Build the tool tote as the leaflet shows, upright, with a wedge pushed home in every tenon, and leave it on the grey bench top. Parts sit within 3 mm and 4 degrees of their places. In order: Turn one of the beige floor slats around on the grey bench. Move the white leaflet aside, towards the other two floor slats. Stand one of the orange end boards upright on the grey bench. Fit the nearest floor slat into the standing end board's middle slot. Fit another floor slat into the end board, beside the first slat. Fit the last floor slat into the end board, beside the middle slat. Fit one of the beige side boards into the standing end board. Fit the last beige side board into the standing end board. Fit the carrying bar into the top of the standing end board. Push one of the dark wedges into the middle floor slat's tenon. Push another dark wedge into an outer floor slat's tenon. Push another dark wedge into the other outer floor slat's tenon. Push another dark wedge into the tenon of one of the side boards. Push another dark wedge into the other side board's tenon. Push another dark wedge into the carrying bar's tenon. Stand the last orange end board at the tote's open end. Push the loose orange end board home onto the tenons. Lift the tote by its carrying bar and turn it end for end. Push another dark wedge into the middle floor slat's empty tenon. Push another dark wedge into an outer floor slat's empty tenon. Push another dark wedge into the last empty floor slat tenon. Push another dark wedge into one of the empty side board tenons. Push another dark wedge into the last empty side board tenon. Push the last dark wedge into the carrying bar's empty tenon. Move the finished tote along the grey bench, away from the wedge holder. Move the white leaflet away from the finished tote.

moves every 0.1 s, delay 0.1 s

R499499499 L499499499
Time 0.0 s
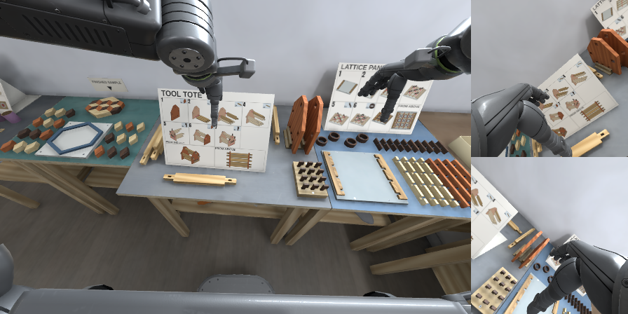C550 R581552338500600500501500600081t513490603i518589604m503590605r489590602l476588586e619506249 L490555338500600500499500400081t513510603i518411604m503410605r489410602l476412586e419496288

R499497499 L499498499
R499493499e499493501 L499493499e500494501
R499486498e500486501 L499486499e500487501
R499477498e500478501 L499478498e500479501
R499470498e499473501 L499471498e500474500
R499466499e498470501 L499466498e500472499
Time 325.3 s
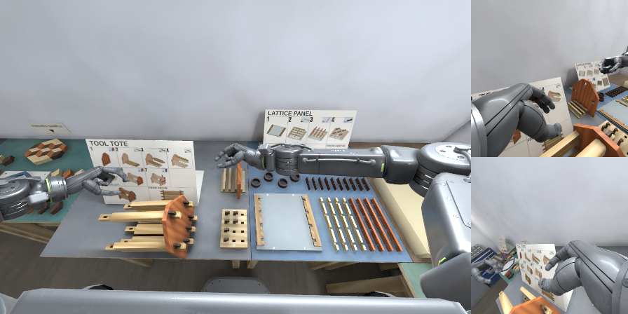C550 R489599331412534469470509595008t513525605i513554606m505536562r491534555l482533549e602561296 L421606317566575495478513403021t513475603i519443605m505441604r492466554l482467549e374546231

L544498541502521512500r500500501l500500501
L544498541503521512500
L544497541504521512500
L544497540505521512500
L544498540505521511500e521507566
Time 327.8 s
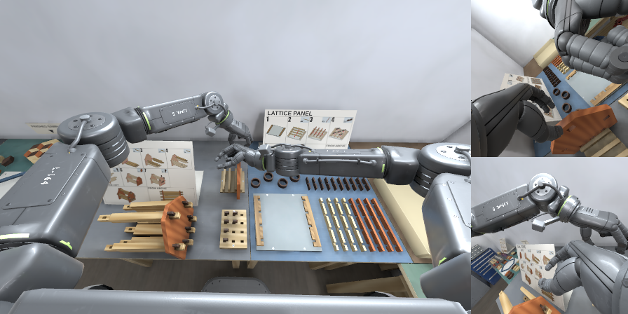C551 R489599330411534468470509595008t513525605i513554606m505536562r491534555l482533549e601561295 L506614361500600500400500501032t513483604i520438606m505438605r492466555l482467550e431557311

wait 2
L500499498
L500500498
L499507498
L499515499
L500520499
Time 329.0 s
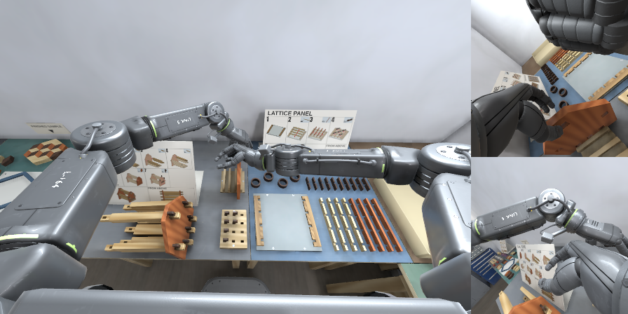C551 R489599330411534469470509595008t513525605i513554606m505536562r491534555l482533549e601561295 L506623361500600500400500501032t513483604i520438606m505438605r492466555l482467550e434562311

hold
hold
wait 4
L499498498
hold
hold
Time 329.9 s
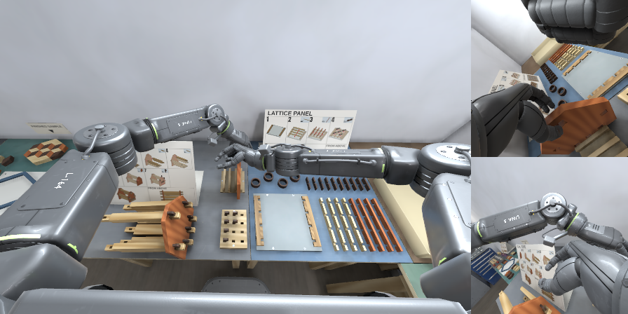C551 R489599330411534468470509595008t513525605i513554606m505536562r491534555l482533549e601561295 L506625361500600500400500501032t513483604i520438606m505438605r492466555l482467550e434563311

hold
L500499498t500497500i500504500m500503500
Lt500494500i500506500m500505500
Li500506500m500505500
Lt500495500i500507500m500505500
Lt500496500i500507500m500505500
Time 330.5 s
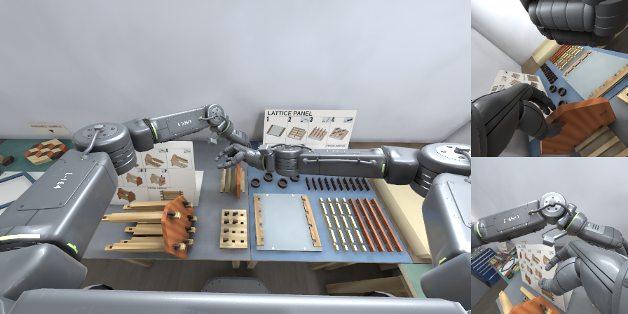C551 R489599330411534468470509595008t513525605i513554606m505536562r491534555l482533549e601561295 L506625361500600500400500501022t513478604i520444606m505443605r492466555l482467550e434563311

Lt500496500i500507499m500505500
Lt499496500i500507499m500505500
Lt499496500i500506500m500505500
Lt500501500i500501500m500505500
Lm500505500
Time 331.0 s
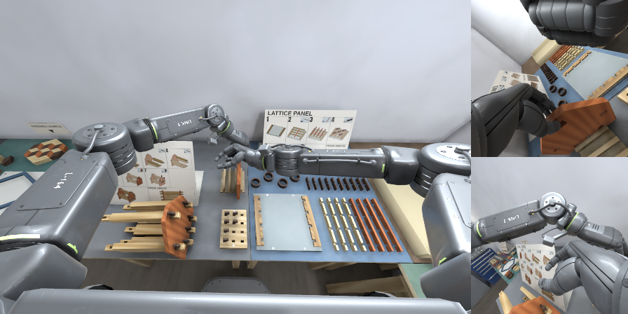C551 R489599330411534468470509595008t513525605i513554606m505536562r491534555l482533549e601561295 L506625361500600500400500501012t513475605i520451606m505451606r492466555l482467550e434563311

Lt500496499i499503499m500501500
Lt501487497i499508498m500503498
Lt501479494i498511497m500506497r500500497l500500498
Lt502476491i497513495m499509495l501500498
hold
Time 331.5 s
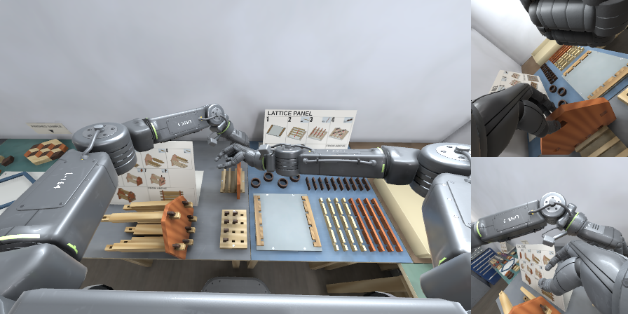C551 R489599330411534468470509595008t513525605i513554606m505536562r491534555l482533549e601561295 L506625361500600500400500501009t513474605i520452606m506452605r492466554l482467549e434563311

Lt502477491i497514494m499510495r500500498l501499498
Lr500500498l500500498
Lr500500498l500500498
hold
Lr500500498l500500498
hold
Li499510496r500500498l501501500
hold
hold
Li497511496
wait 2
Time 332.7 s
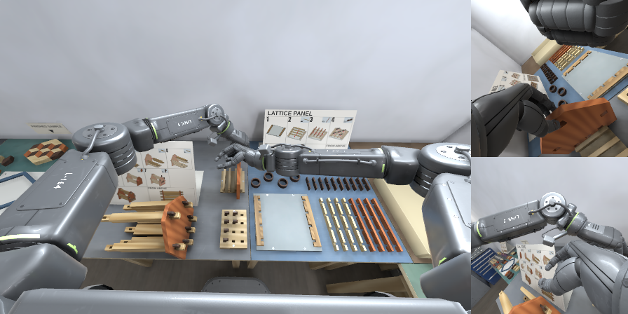C551 R489599330411534468470509595008t513525605i513554606m505536562r491534555l482533549e601561295 L506625361500600500400500501009t512473605i520452606m505452605r492466549l483468545e434563311

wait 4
L499491498
L499482498
L499474499
L499469499
L497463498
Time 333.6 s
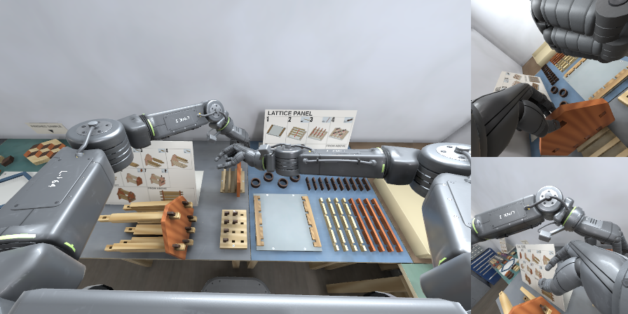C551 R489599330411534468470509595008t513525605i513554606m505536562r491534555l482533549e601561295 L506620361500600500400500501009t512473605i519452606m505452605r492466549l483468545e433561311

L493457498
L484450498
L473443499
L464439499
L459438499
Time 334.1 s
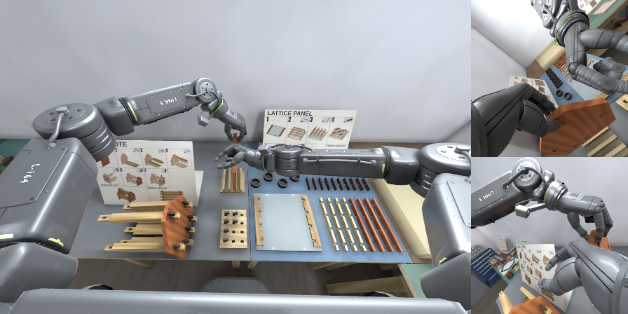C551 R489599330411534468470509595008t513525605i513554606m505536562r491534555l482533549e601561295 L500601361500600500400500501009t512473605i519452606m505452605r492466549l483468545e427552310

L457438499
L457439499
L457439499
L457440499e483465487
L455441497e484459485
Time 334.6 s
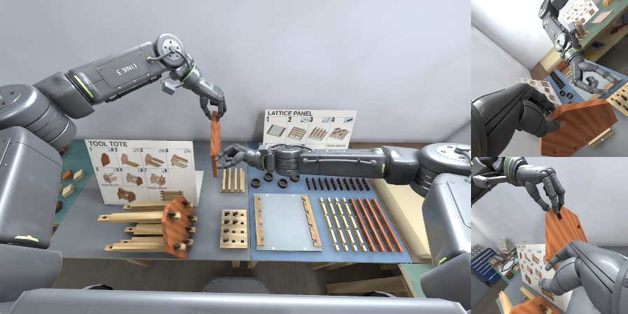C551 R489599330412534468470509595008t513525605i513554606m505536562r491534555l482533549e602561295 L483577361500600500400500501009t512473605i519452606m505452605r492466549l483468545e415541306

L454443495e485455482
L453450491e484458479
L452459486e482462476
L449469480e477469471
L446478474e472476466
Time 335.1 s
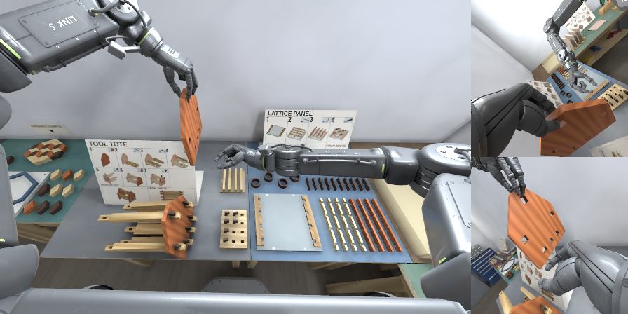C551 R489599330412534468470509595008t513525605i513554606m505536562r491534555l482533549e602561295 L465558359500600500400500501009t512473605i519452606m505452605r492466549l483468545e407524298

L444487466e466485461
L444494459
L449500451
L459505445
L480509442
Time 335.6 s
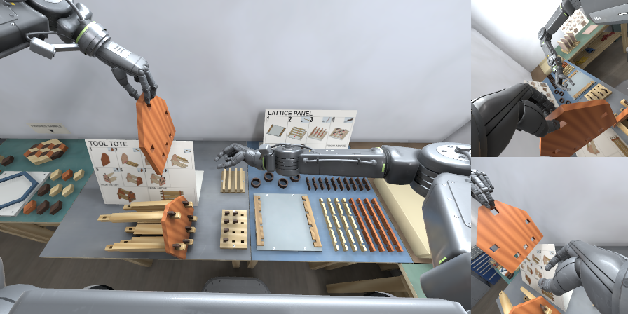C551 R489598330412534468470509595008t513525605i513554606m505536562r491534555l482533549e602561295 L443554344500600501400500501009t512473605i519452606m505452605r492466549l483468545e393519281

L503512442
L531512455
L553510472
L567507486
L570506494
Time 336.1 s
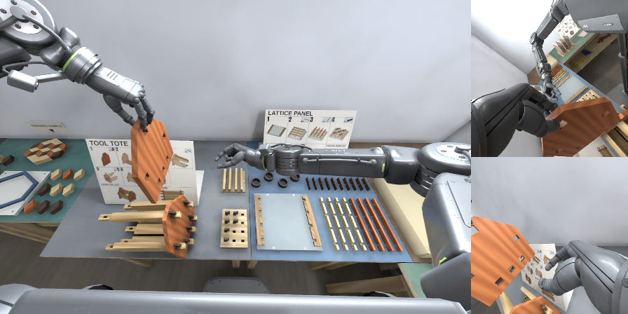C550 R489598331412534468470509595008t513525605i513554606m505536562r491534555l482533549e602561296 L450559327500600500400500501009t512473605i519452606m505452606r492466549l483468545e384524270

L563505496
L551504496
L533502496
hold
hold
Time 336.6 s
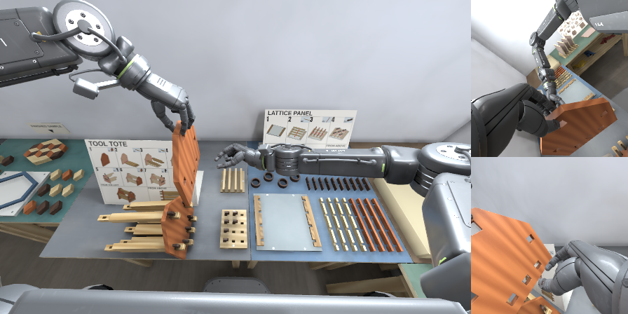C551 R489598330412534468470509595008t513525605i513554606m505536562r491534555l482533549e601561295 L470560326499600500400499501009t512473605i519452606m505452606r492466549l483468545e391518279

hold
hold
hold
hold
hold
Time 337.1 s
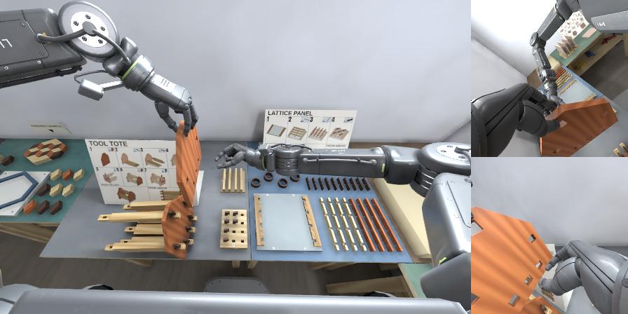C551 R489598330412534468470509595008t513525605i513554606m505536562r491534555l482533549e602561296 L471561326500600500400500501009t512473605i519452606m505452606r492466549l483468545e392518280

L502499498
hold
hold
hold
hold
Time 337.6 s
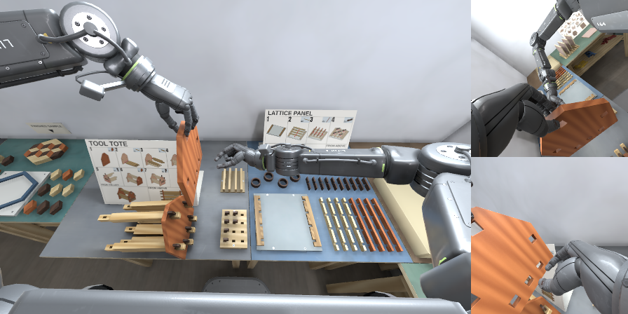C551 R489598330412534468470509595008t513525605i513554606m505536562r491534555l482533549e602561296 L472561326500600500400500501009t512473605i519452606m505452606r492466549l483468545e392518280

B500506500
L501498498 B499515500
B498526500
B497536501
B496545501
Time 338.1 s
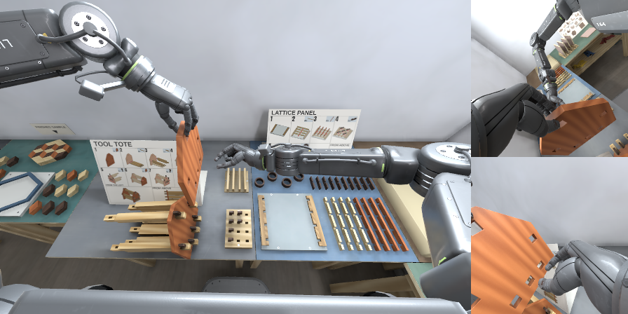C551 R488598330411534468470509595008t513525605i513554606m505536562r491534555l482533549e601561296 L471561325500600500400500501009t512473605i519452606m505452606r492466549l483468545e392518280

B496551501
B496556501
B496559501
B495559501
B495557501
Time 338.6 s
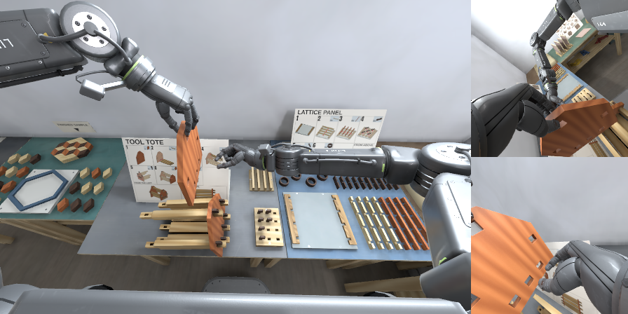C551 R489598330412534468470509595008t513525605i513554606m505536562r491534555l482533549e605561296 L472561326500600500400500501009t512473605i519452606m505452606r492466549l483468545e396518280

B496554501
B497549501
B497541501
B497532501
B498522500
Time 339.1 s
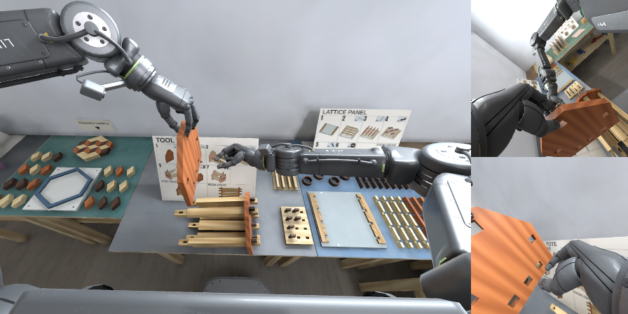C551 R490598330412535468470509595008t513525605i513554606m505536562r491534555l482533549e605561296 L472561326501600500400501501009t512473605i519452606m505452606r492466549l483468545e396518280

B499512500
hold
hold
hold
L499499499
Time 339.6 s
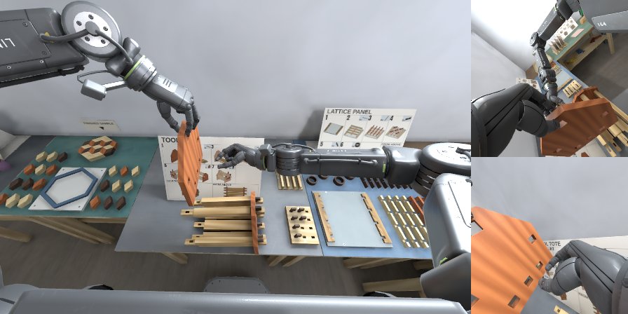C551 R489598330411534468470509595008t513525605i513554606m505536562r491534555l482533549e601561296 L472561326500600500400500501009t512473605i519452606m505452606r492466549l483468545e392518280

hold
hold
hold
hold
hold
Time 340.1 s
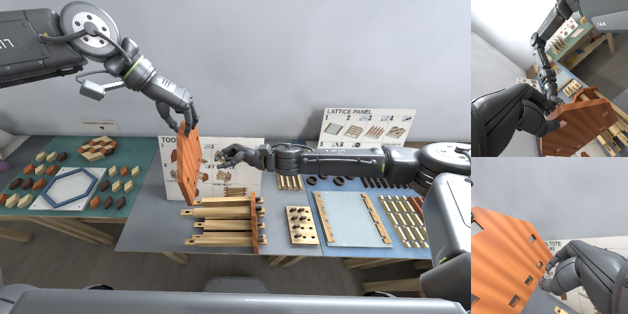C551 R489598330412534468470509595008t513525605i513554606m505536562r491534555l482533549e602561296 L472561326500600500400500501009t512473605i519452606m505452606r492466549l483468545e393518280

Rt500498500i500502500m500500501
Rt500491502i500512502m499501512
Rt500478502i501523502m499510529
Rt500471499i503528499m499535539
Rt500474497i506523497m500547530
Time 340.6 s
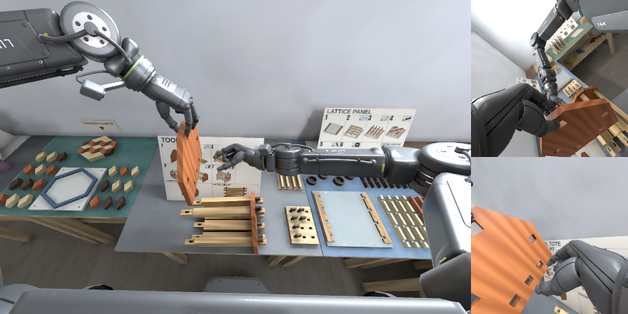C551 R489598330412534468470509595043t513505607i514576607m504546591r491534555l482533549e602561296 L472561326500600500400500501009t512473605i519452606m505452606r492466549l483468545e393518280

Rm501540514
Ri504507498m501524502
Ri502504499m501511500
hold
hold
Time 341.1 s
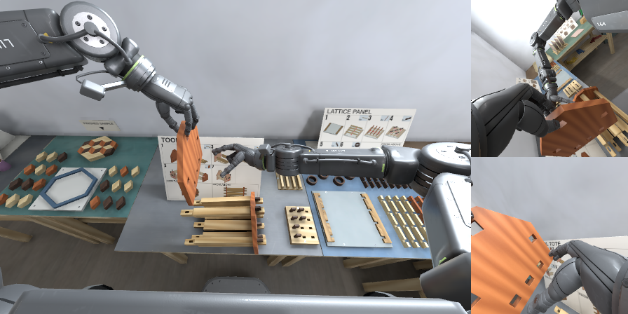C551 R489598330412534468470509595081t513490603i520588605m505589605r491534555l482533549e602561296 L472561326500600500400500501009t512473605i519452606m505452606r492466549l483468545e392518280

R500495494502500496500t500507501i500496501m500496500l501499501
R500490490503500492500t500513501i500490501m500491500
R500484484505501486500t500515501i500487501m500489500
R500480479506501481500t500512500i500489500m500489500
R501480475507501478500t500505500i500490500m500488500
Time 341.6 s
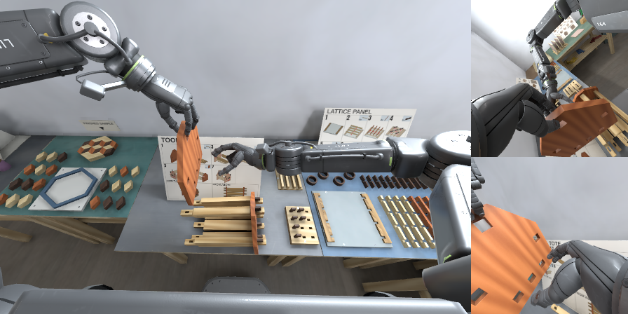C551 R489596327415544470471508595063t513503605i520577606m505580605r491534555l482532550e601555297 L472561326500600500400500501009t512473605i519452606m505452606r492466549l483468545e392518280

R501483473508501476500t500504500i500496500m500495500
R501494475508501476500i500496500m500495500
R501507477508501475500t500508500i500501500m500500499l500500499e469453511
R500517480507501475500t500501500i500499500m500498500l500501500
R500523482507501475500t500505500i500498500m500497500
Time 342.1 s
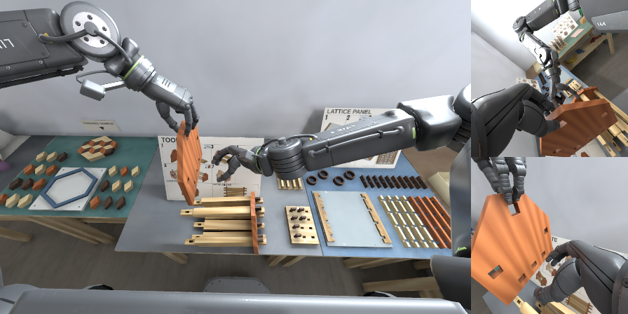C550 R490593318433571478476507597048t513511605i520571606m505571605r491534555l482533550e595533301 L472561326500600500400500501009t512473605i519452606m505452606r492466549l483468545e393518280

R499526485507501475500t500498500i500499500m500499500
R499527486507501475500t500498500
R499527487507501475500l500499500e443483513
R499528487507502475500e444493513
R499528488507502475500e449507513
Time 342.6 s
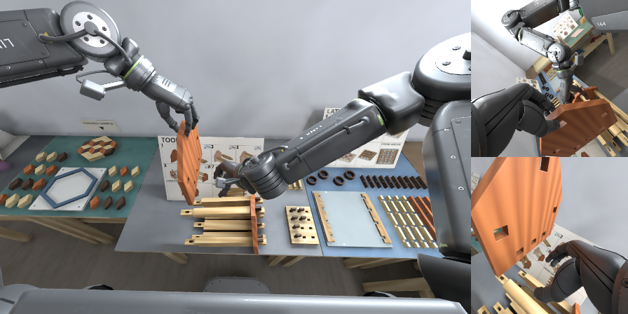C551 R490605313461591487479505598048t513510605i520570606m505570605r491534555l482533550e577524306 L472561326500600500400500501009t512473605i519452606m505452606r492466549l483468545e393518280

R498528488506502475500e454520513
R498528487505501475500e453521511
R499529487505501476500e448518507
R499529488505501476500e448521504
R498529489505501477500e454527503
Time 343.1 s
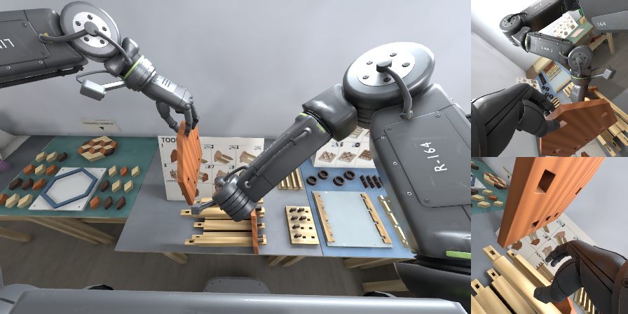C551 R491617309494600495483504598048t513509605i520570606m505570605r491534555l482532550e557529311 L472561326500600500400500501009t512473605i519452606m505452606r492466549l483468545e393518280

R499530491504501482500e469536503
R500529493503501489500e479533502
R501521496
R502511497501500498500
hold
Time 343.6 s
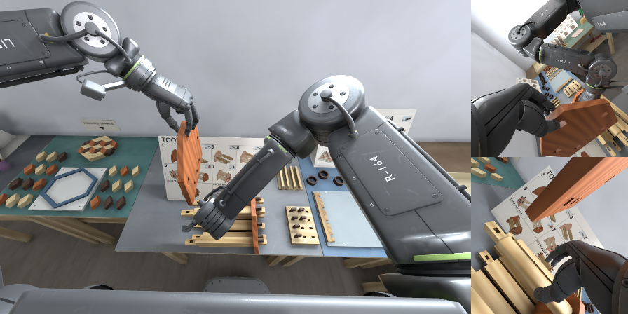C551 R491628307514599500485502599048t513509605i520570606m505570605r491534555l482532550e544540312 L472561326500600500400500501009t512473605i519452606m505452606r492466549l483468545e393518280

hold
hold
hold
hold
hold
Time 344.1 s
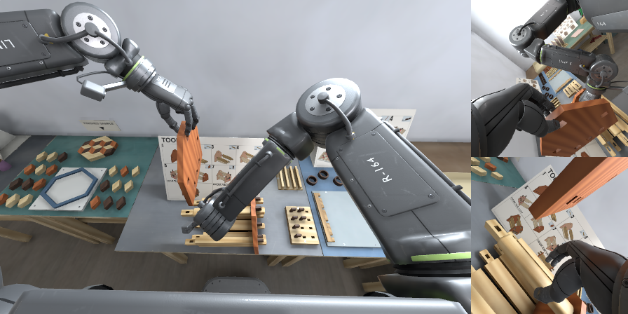C550 R491629307514599500485502599048t513509605i520570606m505570605r491534555l482532550e543541312 L472561326500600500400500501009t512473605i519452606m505452606r492466549l483468545e393518280

R501508499
R501517499
R501523499e499521501
R501523499e500523500
R501521499e502523500
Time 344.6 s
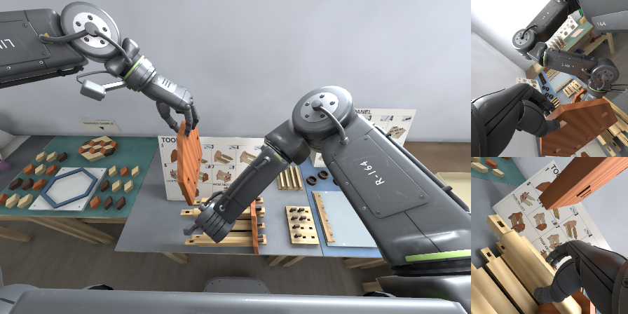C550 R491634307514599500485502599048t513509605i520570606m505570605r491534555l482532550e543544312 L472561326500600500400500501009t512473605i519452606m505452606r492466549l483468545e393517280

R501518499
R502513499
hold
hold
Rr500500501
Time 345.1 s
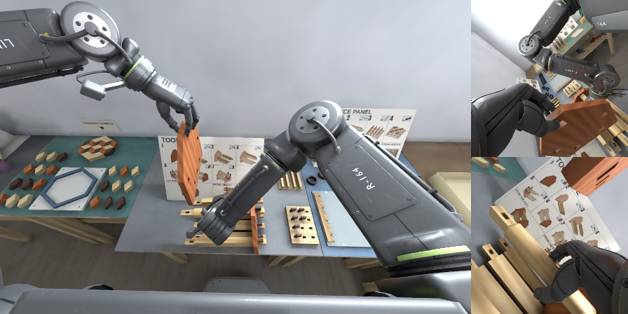C551 R491640307514599500485502599048t513509605i520570606m505570605r491534555l482532550e543551312 L472561326500600500400500501009t512473605i519452606m505452606r492466549l483468545e393518280

hold
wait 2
Rt500505500i500496500m500495500
hold
Rt500505500i500495500m500495500
Rt500504500i500495500m500495500
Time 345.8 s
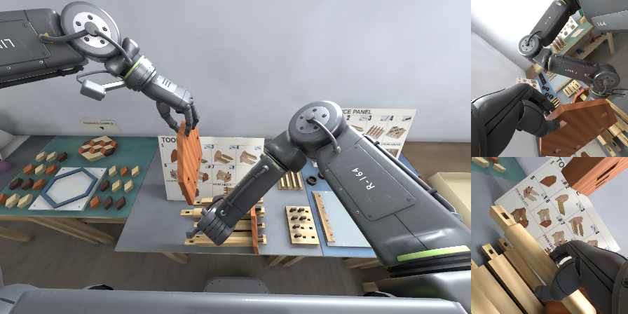C550 R491640307514599500485502599041t513513605i520566606m505566605r491534555l482532550e543551312 L472561326500600500400500501009t512473605i519452606m505452606r492466549l483468545e393518280

Rt500504500i500494500m500495500
Rt500504500i500494500m500495500
Rt500504500i500494500m500495500
Rt500504500i500494500m500495500
Rt500505500i500493500m500495500
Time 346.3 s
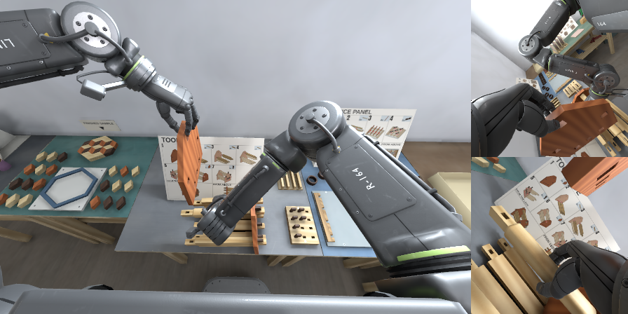C550 R491640307514599500485502599026t513519605i520557606m505558605r491534555l482532550e543551312 L472561326500600500400500501009t512473605i519452606m505452606r492466549l483468545e393518280

Rt500505500i500493500m500495500
Rt499500500i500497500m500495500
Ri500499499m500495500
Rt500500499m500495500
Rm500495500
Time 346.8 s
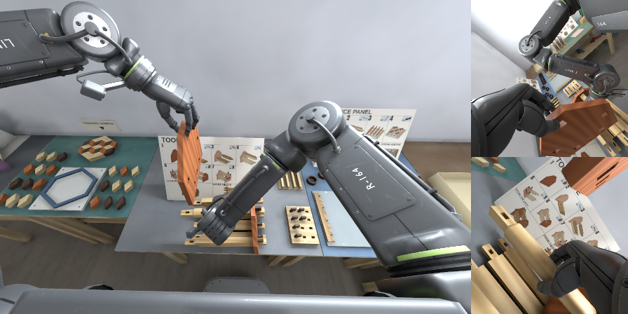C550 R491640307514599500485502599021t512519605i520554606m505551605r491534555l482532550e543551312 L472561326500600500400500501009t512473605i519452606m505452606r492466549l483468545e393518280

Rt501508499i499495499m500498499r500500501
Rt501521495i498489497m500493496r500500499l501501498
Rt503531488i497484494m499488492r500500498
Rt503533486i498483493m499486492r500500498
Rr500500498l500500498
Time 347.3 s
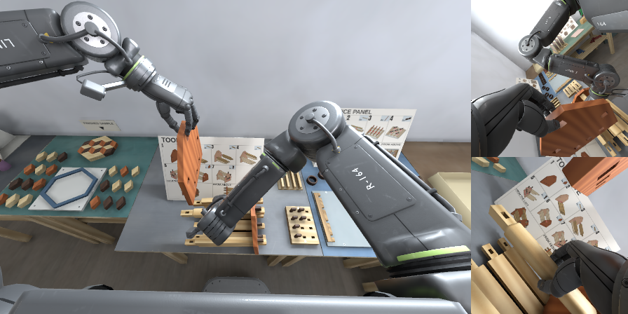C551 R491640307515599500484502599015t513522604i519551605m505548604r491535552l482533548e543551312 L472561326500600500400500501009t512473605i519452606m505452606r492466549l483468545e393518280

Rr500501498
Ri497486495m499489494r500501498l500500498
Rr500501498l501501498
hold
hold
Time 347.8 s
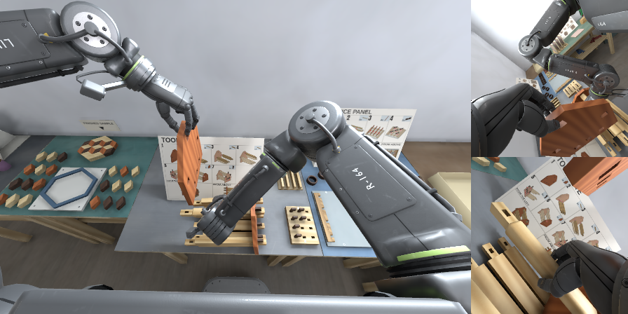C551 R491640307515599499484503599011t514524604i520549605m503546603r491538549l483534545e543551312 L472561326500600500400500501009t512473605i519452606m505452606r492466549l483468545e393518280

Rt501531487m501491495l500500498
Rl501498500
Rl501498501
hold
hold
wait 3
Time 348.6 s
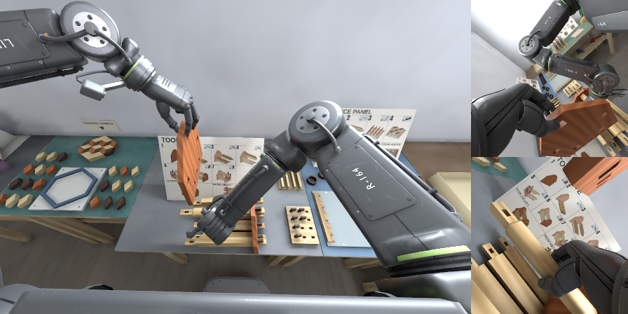C551 R491640307515599499484503599011t514524604i520549605m505546604r491538549l483532546e543551312 L472561326500600500400500501009t512473605i519452606m505452606r492466549l483468545e393518280

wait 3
R502499498501500502500
R504498498501500504500e511505501
R506497499501500505500e518506502
R507497499500500506500e519508501
R507498499500501506500e516504501
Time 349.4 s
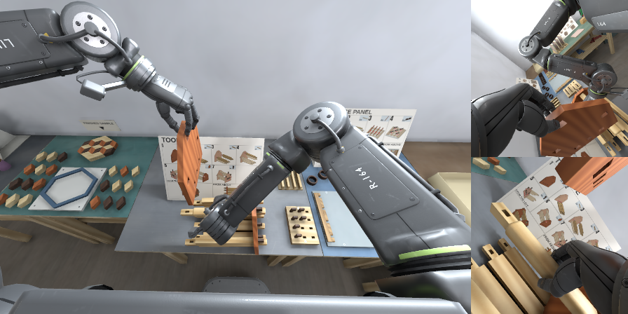C551 R492639307512599499484503599011t514524604i520549605m505546604r491538549l483532546e546552312 L472561326500600500400500501009t512473605i519452606m505452606r492466549l483468545e393518280

R507498499501501506500e515503501
R508498499501501506500e514500501
R508497499501500506500
R509497499500500506500l499500500
R509497498500500507500
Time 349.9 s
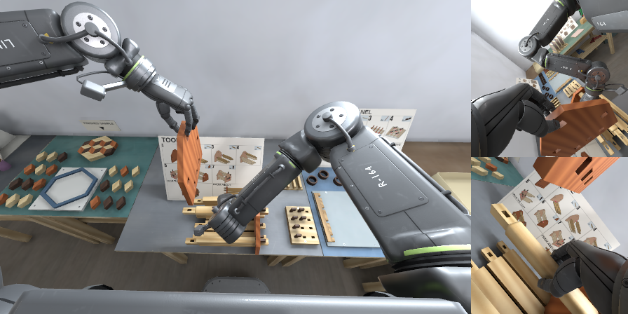C551 R494638307506600499484502599011t514523604i520549605m505545604r491538549l483532545e551552313 L472561326500600500400500501009t512473605i519452606m505452606r492466549l483468545e393518280

R510497499500501507500
R510497498501501507500
R511497499501501507500
R510497498501500507500
hold
